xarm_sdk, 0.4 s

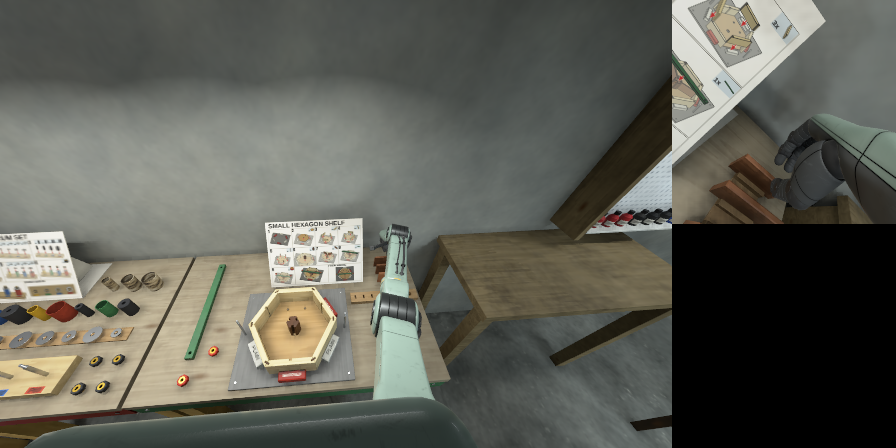R 325 755 108, 20 -1 -98, 0 100 -2, 20, tips 20 37 148, 30 76 150, 8 76 150, -13 48 79. Base. Head 86 42. Camera 36 85 902, 5 74 -67, 100 -7 0
arm.set_servo_cartesian([324.7, 754.6, 108.1, -179.1, 11.8, -179.9])
arm.set_gripper_position(145)
arm.move_thumb(19.7, 36.8, 148.2)
arm.move_index(30.4, 75.6, 150.0)
arm.move_middle(8.2, 75.5, 149.8)
arm.move_ring(-13.3, 48.3, 79.5)
base.move(0.0, 0.0, 0.0)
head.move(86.0, 42.0)

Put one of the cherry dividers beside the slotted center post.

arm.set_servo_cartesian([323.2, 754.7, 102.1, -179.5, 12.0, -179.9])
arm.set_gripper_position(146)
arm.move_thumb(19.6, 36.2, 148.7)
arm.move_index(30.4, 75.4, 149.8)
arm.move_middle(8.2, 75.4, 149.6)
arm.move_ring(-13.3, 48.4, 79.4)
base.move(0.1, 0.0, 0.0)
head.move(85.9, 42.0)
